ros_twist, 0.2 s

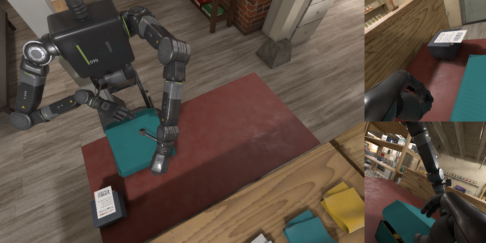R 307 6 159, 32 53 -78, 74 38 56, 41, tips 15 19 124, 24 75 125, 6 75 125, -10 40 66, -21 39 59. L 584 25 84, -9 -15 -98, -77 64 -2, 0, tips 15 -43 123, 24 -49 125, 7 -49 124, -10 -40 64, -21 -39 58. Base. Camera 853 83 932, -45 16 -88, 42 91 -5

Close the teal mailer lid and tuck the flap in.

right_twist: {linear: {x: 0.000, y: 0.000, z: 0.000}, angular: {x: 0.00, y: 0.00, z: 0.00}}
right_gripper: {position: 0.040}
right_thumb: {thumb_x: 0.000, thumb_y: 0.000, thumb_z: 0.000}
right_index: {index_x: 0.000, index_y: 0.000, index_z: 0.000}
right_middle: {middle_x: 0.000, middle_y: 0.000, middle_z: 0.000}
right_ring: {ring_x: 0.000, ring_y: 0.000, ring_z: 0.000}
right_little: {little_x: 0.000, little_y: 0.000, little_z: 0.000}
left_twist: {linear: {x: -0.030, y: -0.061, z: -0.093}, angular: {x: 0.06, y: 0.06, z: 0.00}}
left_gripper: {position: 0.000}
left_thumb: {thumb_x: -0.006, thumb_y: 0.060, thumb_z: 0.028}
left_index: {index_x: 0.007, index_y: -0.029, index_z: 0.014}
left_middle: {middle_x: 0.001, middle_y: -0.028, middle_z: 0.016}
left_ring: {ring_x: 0.000, ring_y: 0.000, ring_z: -0.009}
left_little: {little_x: 0.000, little_y: 0.000, little_z: 0.000}
cmd_vel: {linear: {x: 0.000, y: 0.000}, angular: {z: 0.00}}
